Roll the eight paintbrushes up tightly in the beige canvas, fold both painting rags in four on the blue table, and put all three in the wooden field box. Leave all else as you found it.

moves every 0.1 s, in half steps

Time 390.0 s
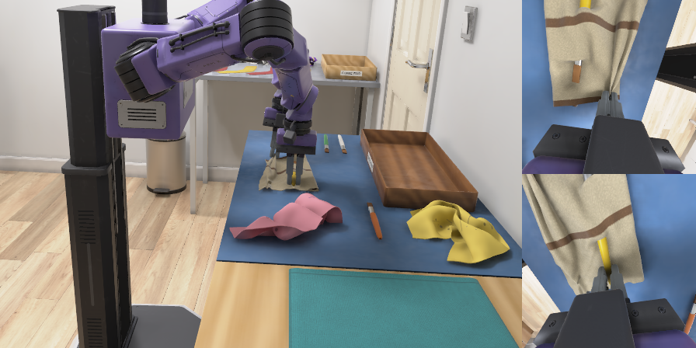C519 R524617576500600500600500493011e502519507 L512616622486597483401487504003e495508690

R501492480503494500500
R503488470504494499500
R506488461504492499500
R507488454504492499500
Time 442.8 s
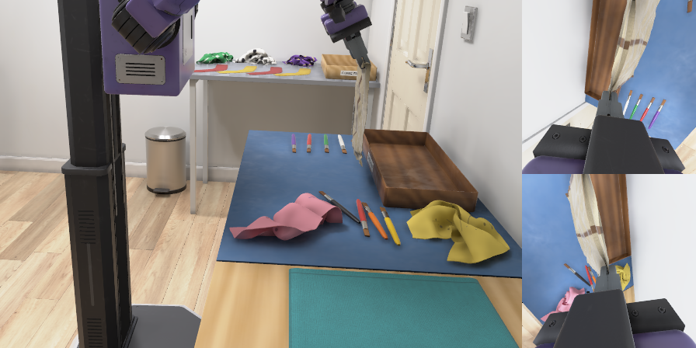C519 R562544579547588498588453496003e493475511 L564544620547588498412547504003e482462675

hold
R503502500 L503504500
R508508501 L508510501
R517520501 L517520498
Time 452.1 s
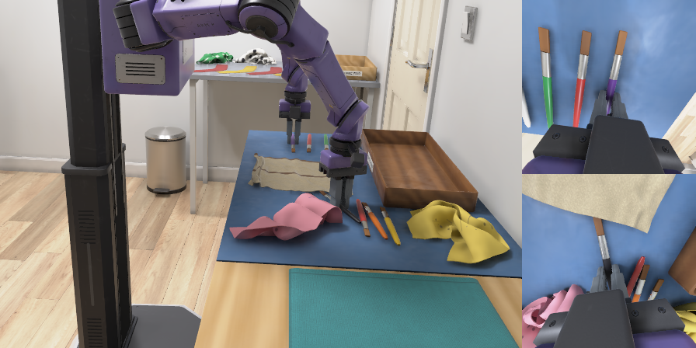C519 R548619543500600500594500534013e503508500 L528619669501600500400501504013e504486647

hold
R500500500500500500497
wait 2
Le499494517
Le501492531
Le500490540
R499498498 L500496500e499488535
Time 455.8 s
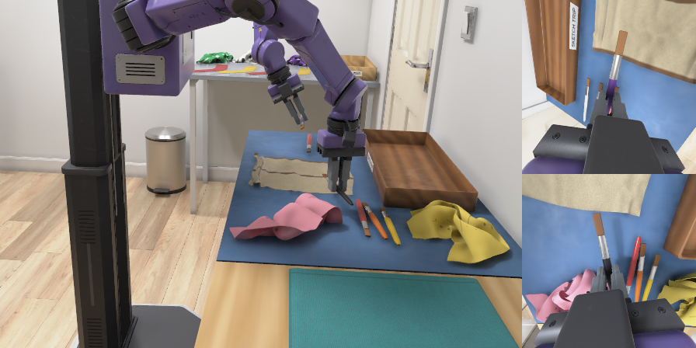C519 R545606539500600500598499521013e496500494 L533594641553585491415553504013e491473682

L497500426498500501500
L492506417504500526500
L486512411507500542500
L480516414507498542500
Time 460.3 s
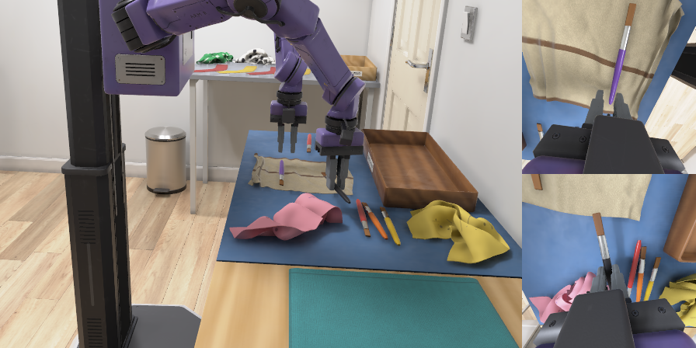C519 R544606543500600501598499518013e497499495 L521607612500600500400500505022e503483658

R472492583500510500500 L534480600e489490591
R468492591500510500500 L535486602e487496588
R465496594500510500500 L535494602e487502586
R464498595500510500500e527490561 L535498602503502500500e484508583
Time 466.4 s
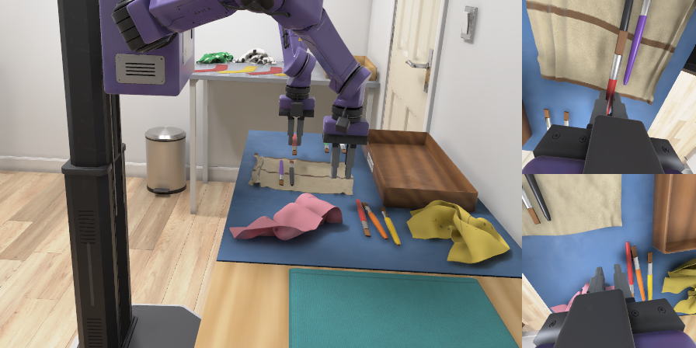C519 R549602544500600501600500495020e498498498 L526606621500600500400500506013e503484666

R539532402499502498500e487538464 L474512409
R539538405 L475516413
R533544416 L479518421
R526544430 L483518432498498501500e505524448
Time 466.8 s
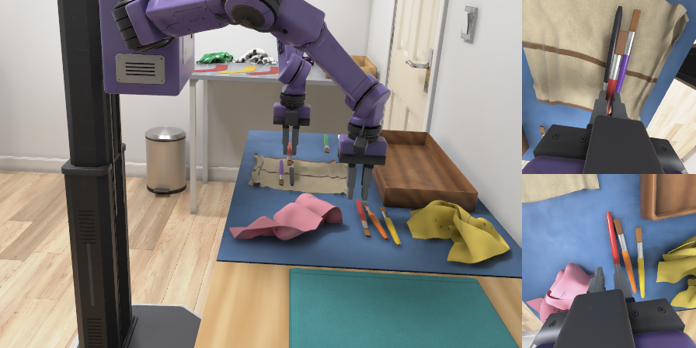C519 R555607530500600501600500494020e497504492 L522608608500600500400500505013e504486653

R517536453 L488518450e505522464
R512526471 L491514468e503516476
R507514486 L494508484e501508486
L498502494499500498500e500504494
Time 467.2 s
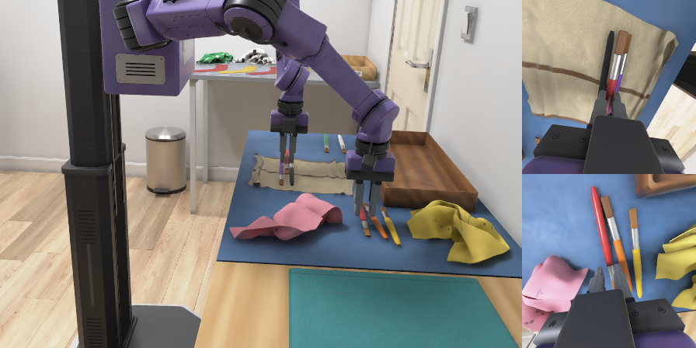C519 R558613522500600500600500494020e497508492 L520611600500600500400500504013e505489647

L502500499
hold
hold
hold
hold
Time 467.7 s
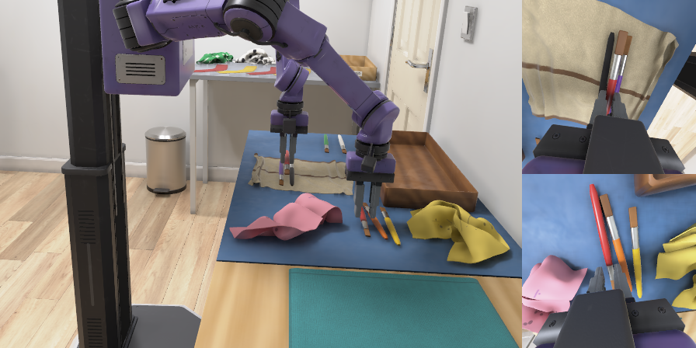C519 R558613521500600500600500494020e497508492 L520611599500600500400500504013e505489648

R498510501 L500508500
R498520501 L500514500
R497530500 L500522500
R500530500 L500522500
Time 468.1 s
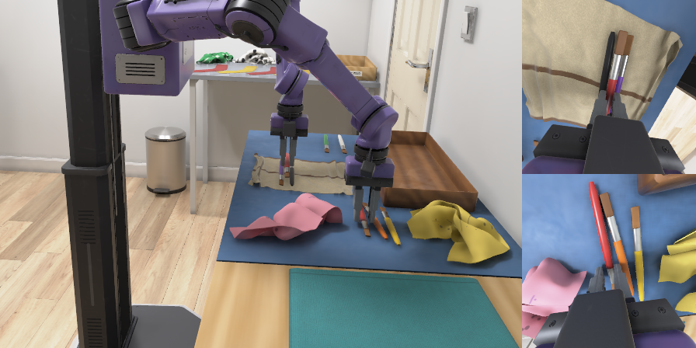C519 R558617521500600500600500494020e498510492 L520614599500600500400500504013e505490647

R499522498
hold
R498502501
hold
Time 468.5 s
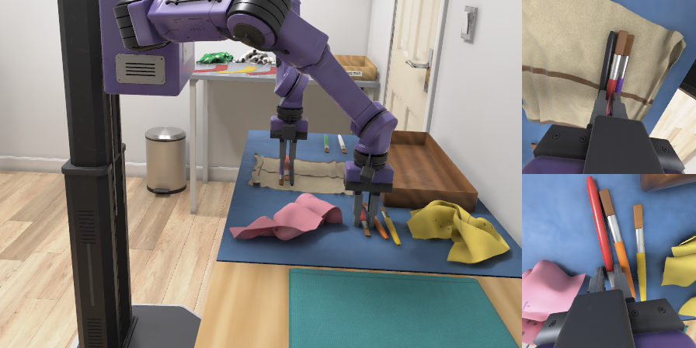C519 R558619521500600500600500494020e498511493 L520615599500600500400500504013e506492646

hold
hold
R500500500500500500497 L500500500500500500508
hold
hold
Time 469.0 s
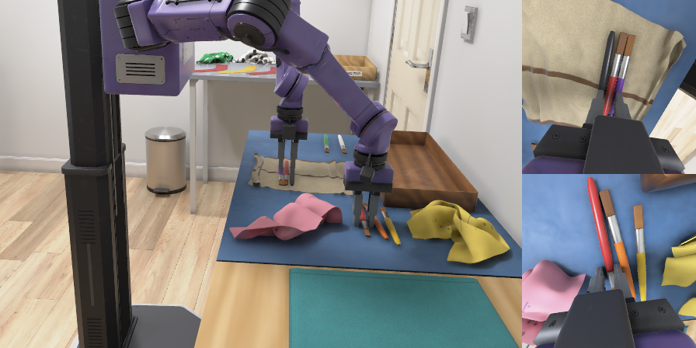C519 R558619521500600500600500494020e498511493 L520615599500600500400500504021e506492646

hold
hold
R500500500500500500497
hold
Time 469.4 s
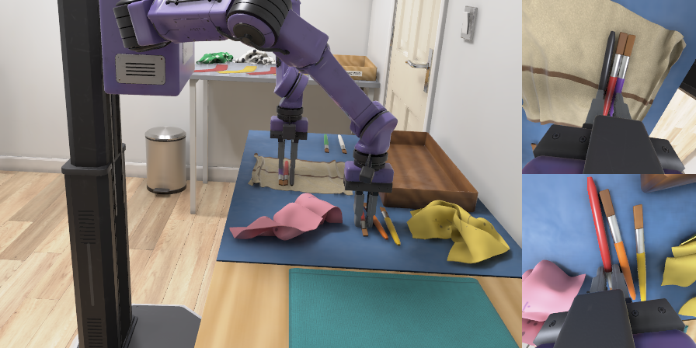C519 R558619521500600500600500494014e498511493 L520615599500600500400500504021e506492646

R500500500500500500497
hold
R500500500500500500497
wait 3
R498500501500500500497
hold
hold
R500500500
hold
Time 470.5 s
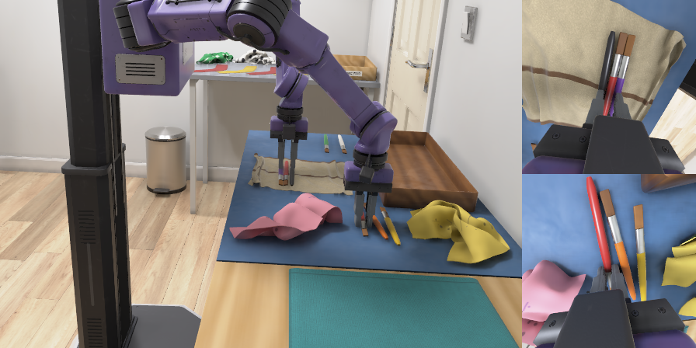C519 R558619521500600500600500494013e498511493 L520615599500600500400500504021e506492646

R500498500
R498492501 L500494503
R498482504 L501484507
R492468512 L507470520
R487454525 L515458535500502500500
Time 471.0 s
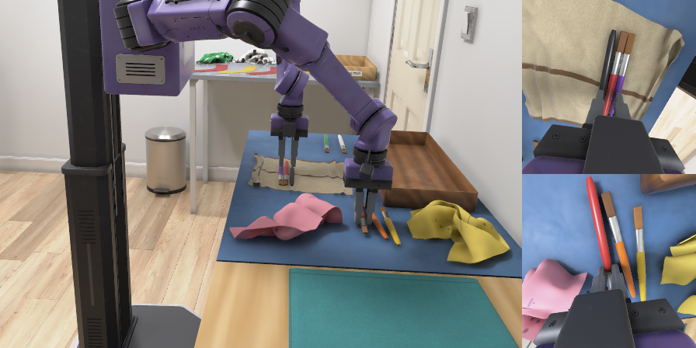C519 R557616522500600500600500494013e498509492 L521613600500600500400500504021e505490647

R480448544 L525456556
R474448562e494462505 L533458572
R468456576e501466513 L539468585500502500500
R466464583e506470519 L543474589
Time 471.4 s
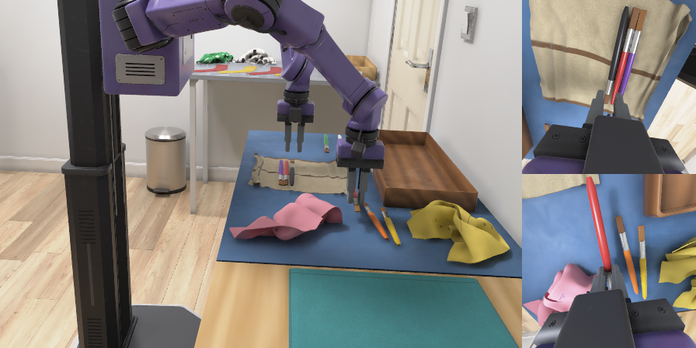C519 R553608531501600500600499494013e497503493 L526606611500600499400500505021e504485659

R464472587 L545482591
R466480588501498502500 L546488592501502502500e493504583
R464484590 L545494594e492510579
R464490590 L545498594e490514577
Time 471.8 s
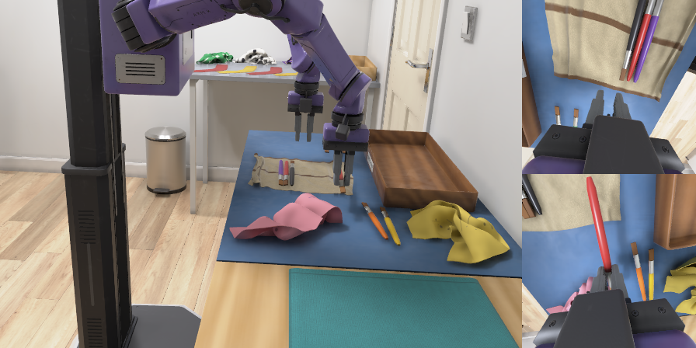C519 R547604545500600500600500495013e499498498 L533603627500600499400500506021e503485673

R463494591 L545502594502502499500e489516570
R463498591 L546504592502502499503
R463502591 L545508594
R463506591 L546510592
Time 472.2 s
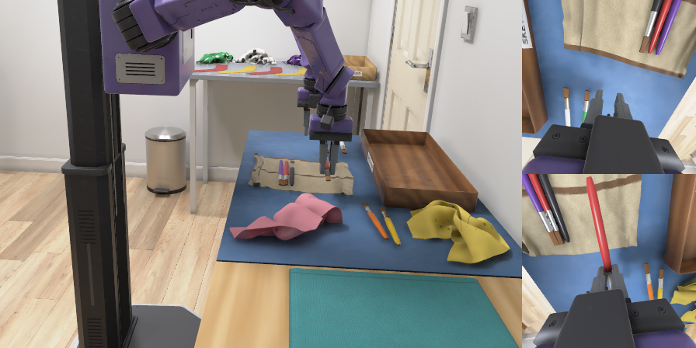C519 R541603561500600500600500495013e503495507 L541604643500600500400500507024e501488685

R461510589e524498561 L543514592500502500500
R460514588e523502563 L543518592
R457520585e522506565 L542524591
R457524582e521508569 L541528589
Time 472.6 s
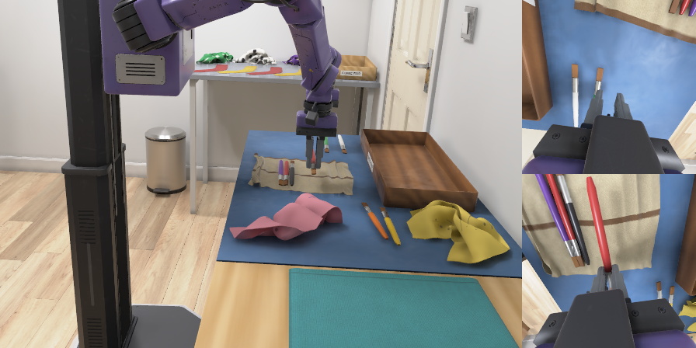C519 R534606576500600500600500495013e507495519 L548607658500600500400500508024e499494694

R460526572e518512564 L536532578502502499500
R465526560500498500500 L528532566
R473522542 L519528547
R481518527 L512520529
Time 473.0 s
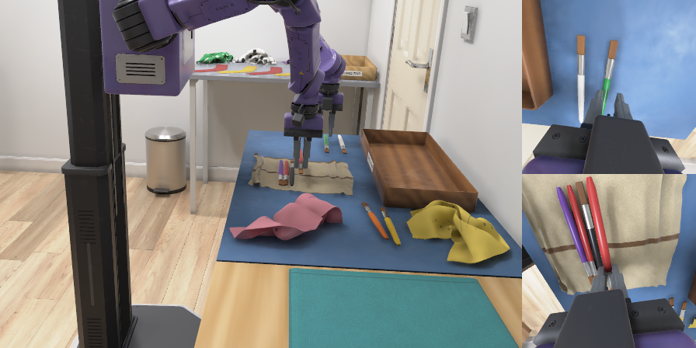C519 R528610587500600500600500496013e510497529 L553612670500600500400500509024e498500698

L505512514
hold
hold
hold
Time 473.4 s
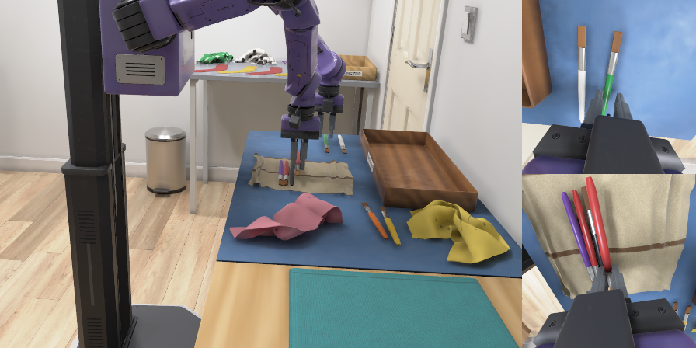C519 R527611588500600500600500496013e510497531 L554614672500600500400500509024e499501699

R500508500 L500510500
R500514500 L502520499
R500520500 L502528499
R500518500 L502526499
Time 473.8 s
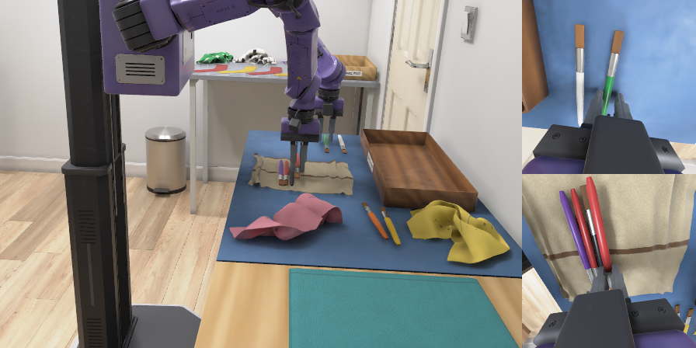C519 R527614588500600500600500496013e510498531 L554617672500600500400500509024e500503698

R500514500 L500518500
hold
hold
hold
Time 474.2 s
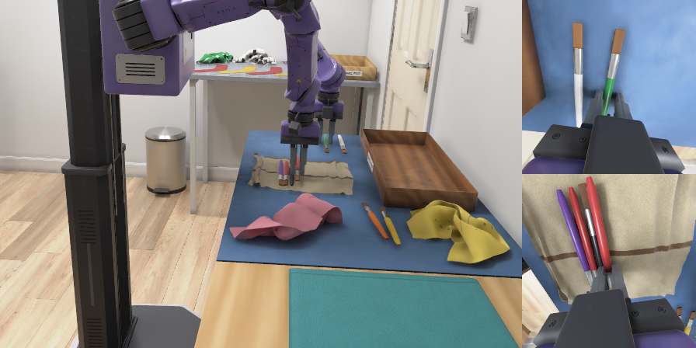C519 R527615588500600500600500496013e511499532 L554619672500600500400500509024e500504698

R500500500500500500508 L499500498500500500497
hold
L500500500500500500497
hold
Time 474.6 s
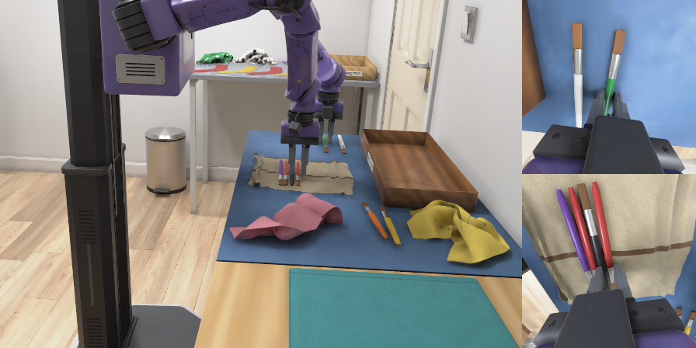C519 R527615588500600500600500496021e511499532 L554619672500600500400500509018e500504698

L500500500500500500497
hold
L500500500500500500497
hold
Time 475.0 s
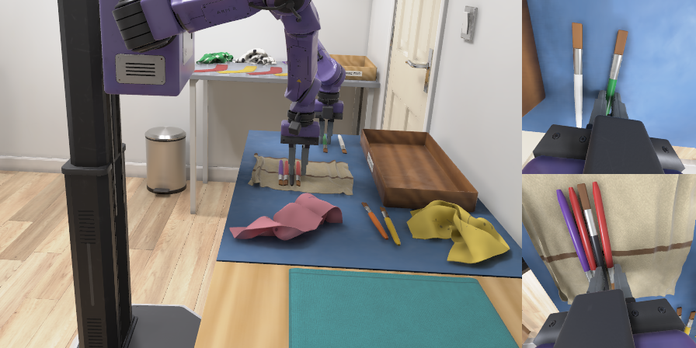C519 R527615588500600500600500496021e511499532 L554619672500600500400500509014e500504698

L500500500500500500497
hold
L500500500500500500497
hold
L500498500500500500497
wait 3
R500492497 L499492498
R503484495 L496484493
R508468488500498500500 L491470481
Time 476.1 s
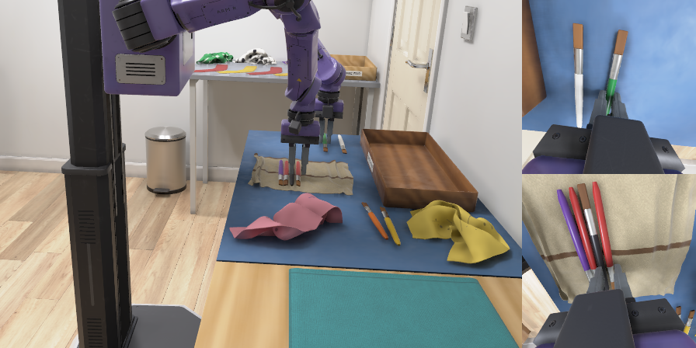C519 R527614588500600500600500496021e510499531 L554618672500600500400500509013e500503698

R516458478500496500500 L484462466
R527450464e486480451 L474458446500498500500e494462490
R536450450500496500500 L465460430
R542458439500496500500 L459466416
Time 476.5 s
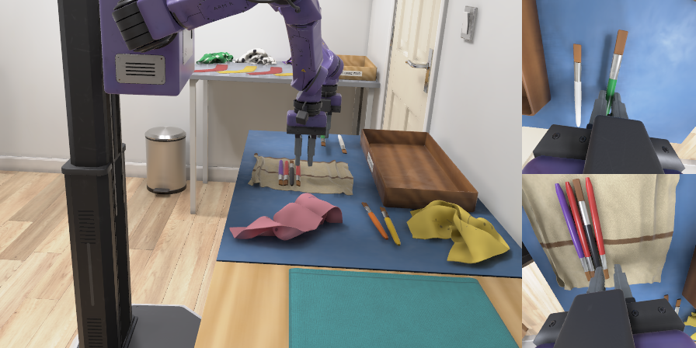C519 R531606583500600500600500498021e508495524 L550611664501600500400501509013e499497696

R549466434500494500500 L458472412500498500500
R550476430 L455478412
R552484428500496500500 L455484412498498501500
R552490426500496500500e485516447 L454488410e511476448
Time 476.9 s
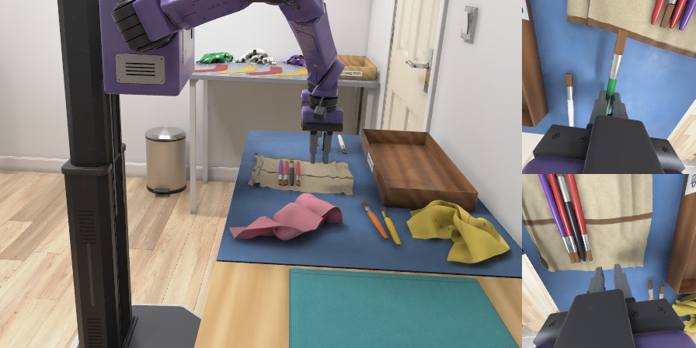C519 R538602573500600501600500500021e506494515 L544607651501600500400501508013e501490688

R552496426e488520450 L455492409498498501500e512482444
R552502423500496500500e488524455 L455494409e513484441
R551506424500496500500e490524461 L457496408
R551510424 L457498408500498500500
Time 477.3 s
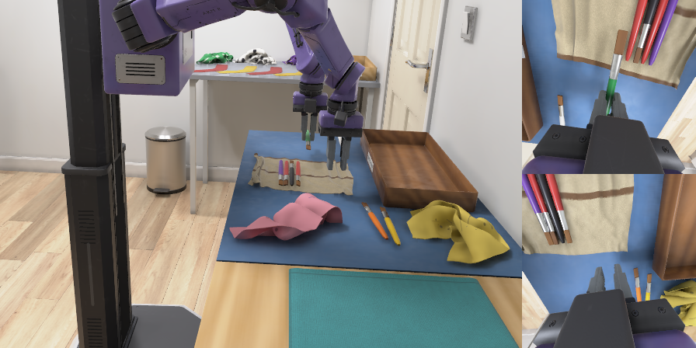C519 R548601559500600501600500503021e503498506 L536606634501600500400501507013e503487678

R549514425499496498500 L455502409
R548520424499496498500 L457504408
R546524425499496498500 L457508408
R545530427500496500500 L460510408498498501500
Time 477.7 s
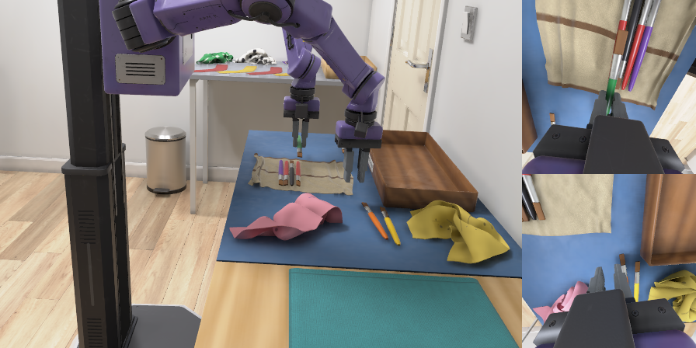C519 R557604546500600501600500505021e502503502 L529606618501600500400501506013e504485664

R542534429500496500500 L461514409e506514428
R533538437 L469518418e505518432
R526536448499496498500 L474520430500498500500e504520441
R518530463 L484518448
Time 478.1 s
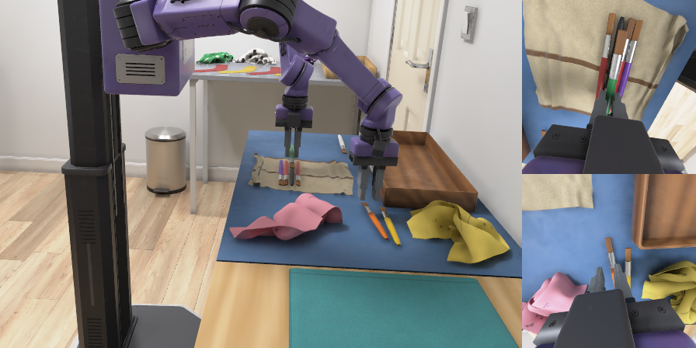C519 R563610535500600501600500507021e503509500 L523609604500600500400500505013e505488652

R512520477 L490514467
R505512488 L496508483
R502504496
hold
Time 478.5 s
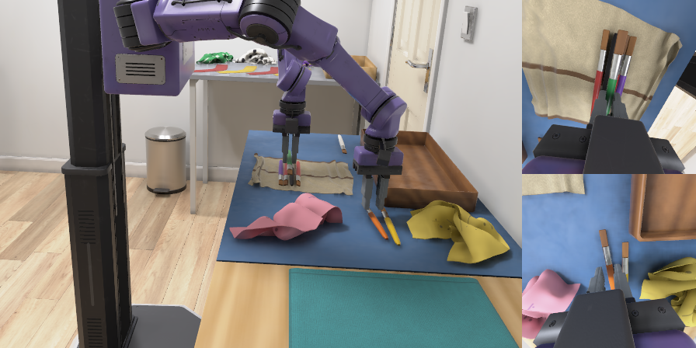C519 R564613532500600501600500508021e503511499 L522611599500600500400500504013e505490648

hold
R500506500 L494502502
R500512500 L489506502
R500520500 L483510502
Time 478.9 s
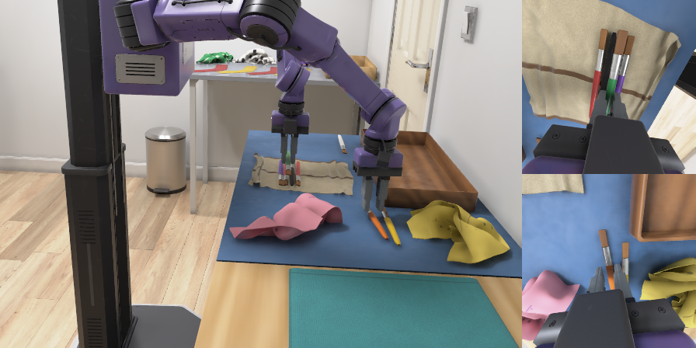C519 R564614532500600500600500508021e503511500 L521612599500600500400500504013e505490648

R498522501 L483514502
R498524501e503522500 L487516501
R500520500e502520499 L492516499
R500514500e499510498 L496512498
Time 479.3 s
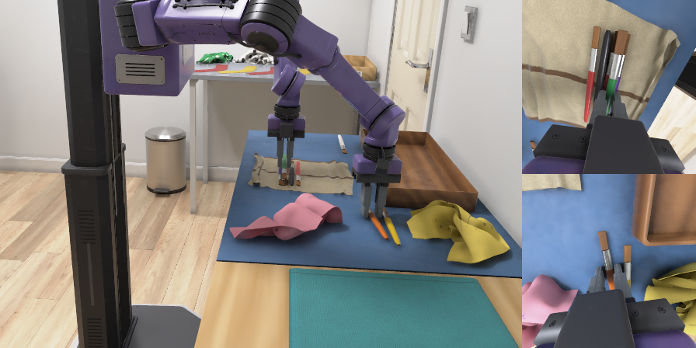C519 R564618532500600500600500508021e504514500 L519614599500600500400500504013e505490646

hold
hold
hold
R500498500500500500497 L498500501500500500508
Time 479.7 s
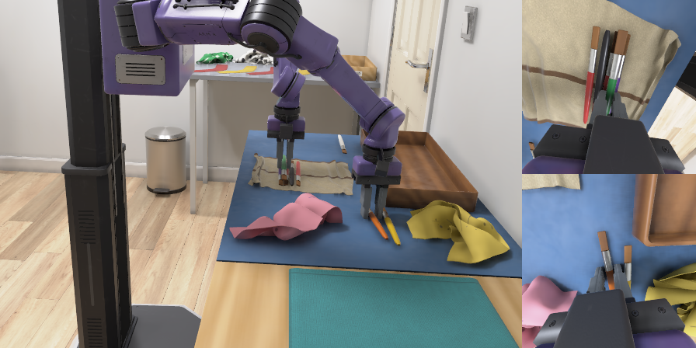C519 R564619532500600500600500508018e504515500 L518615599500600500400500504016e505491645

hold
R500500500500500500497
hold
R500500500500500500497
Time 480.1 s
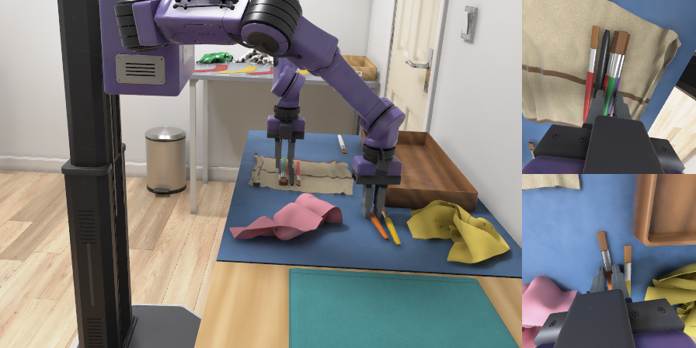C519 R564619532500600501600500508013e504515500 L518615599500600500400500504021e505491645

hold
R500500500500500500497
hold
R500500500500500500497
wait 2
R497492503 L503492503
R494482505 L504482507
R489466515500502500500 L511468522
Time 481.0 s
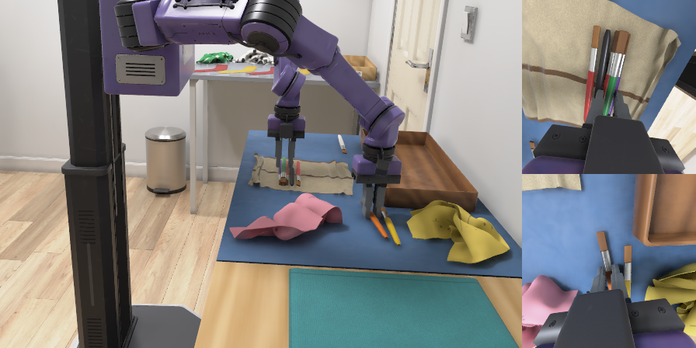C519 R564618532500600501600500508013e504514500 L519614600500600500400500504021e505490646

R481454527500504500500 L519458537
R471446549 L531456557
R463448567500504500500 L543458574
R459454581498504501500e500460516 L552468587
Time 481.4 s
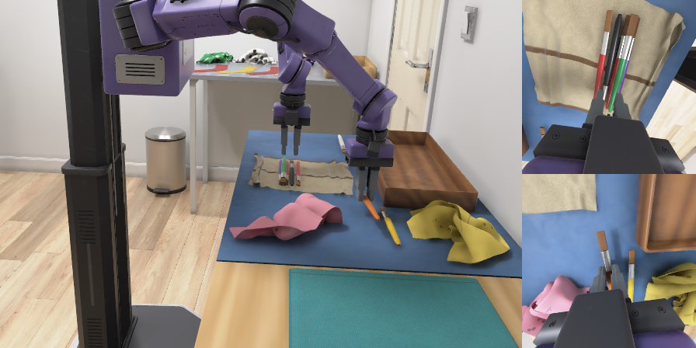C519 R560610539501600501600499506013e502507500 L523607608500600500400500504021e504485656

R456464586498506501500e505464524 L559476592
R455472592 L560484593
R453480592501504502500 L560490593e495512586
R454486593501504502500 L560494593
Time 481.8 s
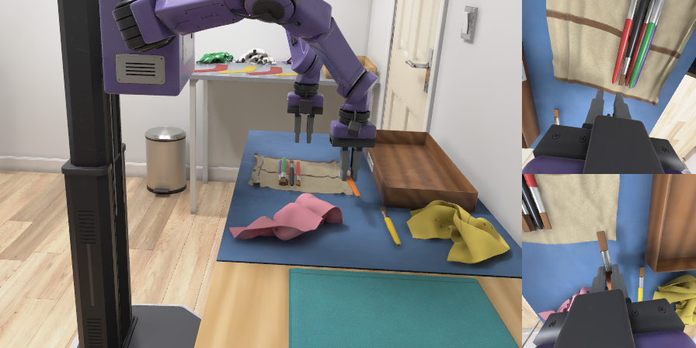C519 R553605552501600500600499504013e504501505 L532604622500600500400500504021e503485670

R452490595 L560498593
R455494595500504500500 L560500593
R454496596e517488556 L560504591500500500503
R452502595500504500500e517492559 L562508592
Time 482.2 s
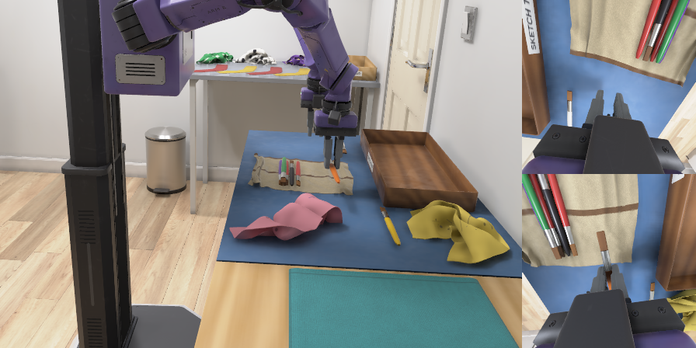C519 R544603570501600500600499501013e506497515 L543603639500600500400500504024e502489682

R452504595 L563512591
R453510592501504502500 L563516591
R451512593 L562518589
R453518592501504502500 L562522589
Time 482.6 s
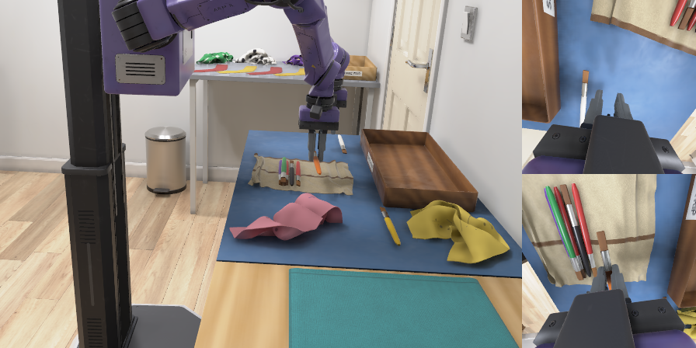C519 R537604584500600500600500499013e509496526 L552605653500600499400500504024e502495690

R451522587500504500500e510510576 L561526585
R454526578500504500500 L557532575
R460526564502504499500 L548534561
R470522545 L535530541
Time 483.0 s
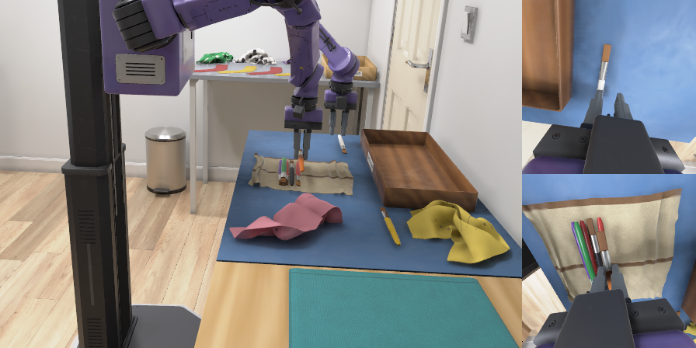C519 R528608599500600500600500497013e510498539 L563611668500600499400500504024e503504694

R480518528 L522522526
R488510513
L505504503
hold
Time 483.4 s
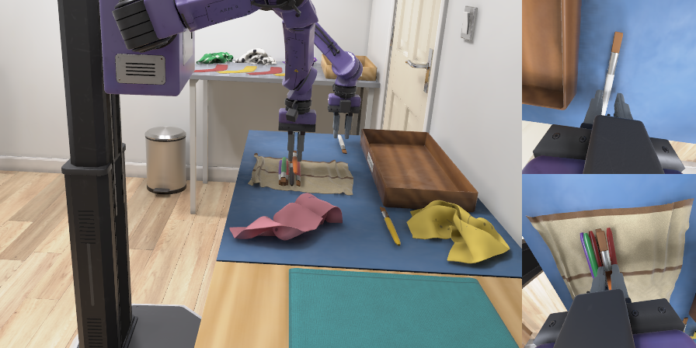C519 R526611603500600501600500496013e510499542 L566614672500600500400500504024e503507694

hold
hold
R500508500 L500510500
R500516500 L500520500e503516500
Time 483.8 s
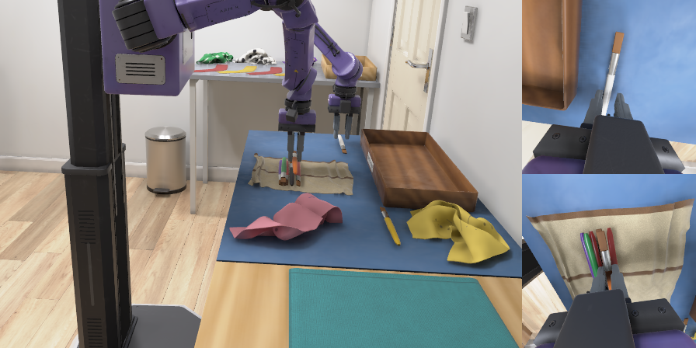C519 R525611603500600501600500496013e510499542 L566614672500600500400500504024e504507693

R502522499 L499528498e504522499
R503522500 L500528500
R503516500
L500508500
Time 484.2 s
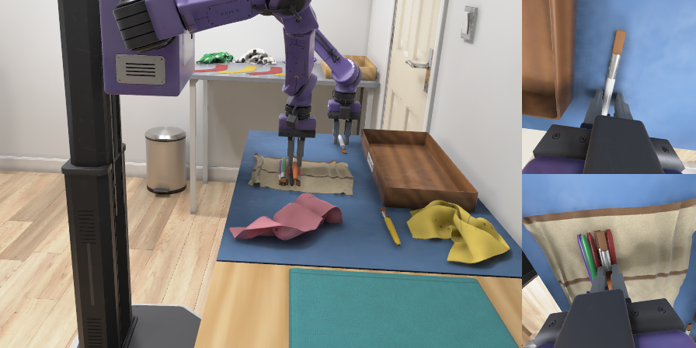C519 R526615603500600501600500496013e511501544 L566618672500600500400500504024e504511693

hold
R499500498
hold
hold
R500500500500502500507 L500500500500500500497
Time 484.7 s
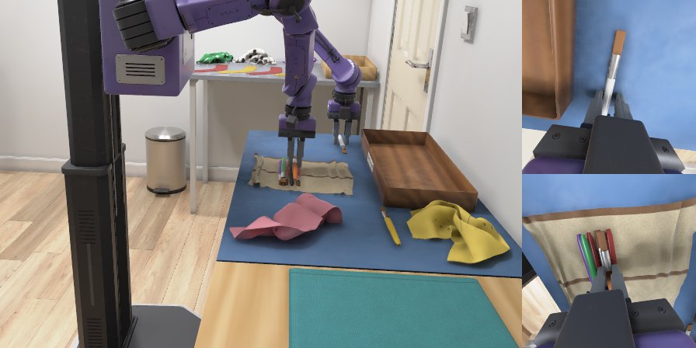C519 R526615603500600501600500496013e511502544 L566619671500600500400500504024e504511693

hold
L500500500500500500497
L500500500500500500497
L500500500500500500497
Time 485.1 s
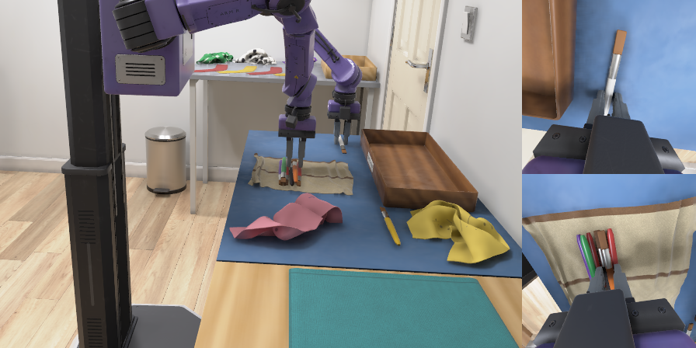C519 R526615603500600501600500495020e511501544 L566619672500600500400500504018e504511693

L500500500500500500497
L499500498500500500497
L499500498500500500497
L500500500500500500497
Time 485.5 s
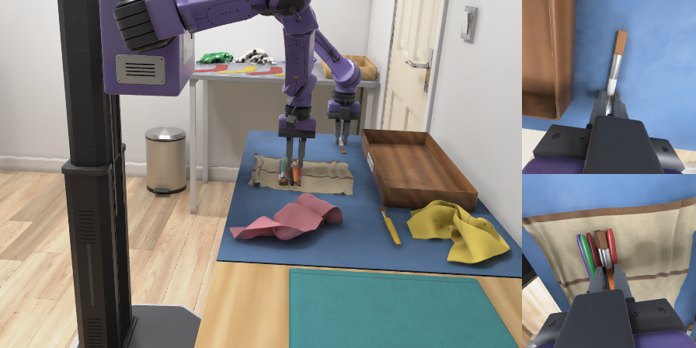C519 R526615603500600501600500495020e511501544 L566619671500600500400500504013e504511693

L500500500
L500500500500500500497
L500500500500500500497
L500500500500500500497
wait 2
R502490496 L497492500
R503480492 L493482495
R513464478500498500500 L486466483
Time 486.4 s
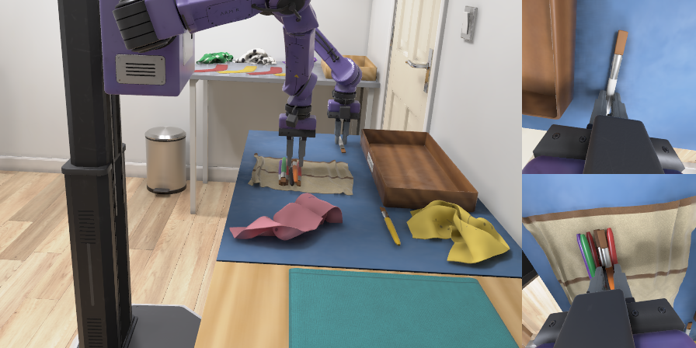C519 R526614602500600501600500495020e511500543 L566618671500600500400500504013e504510693

R521452460e494472450 L474456470
R533448434e492474427 L461452449
R541452414 L449454433
R548462400 L443460420
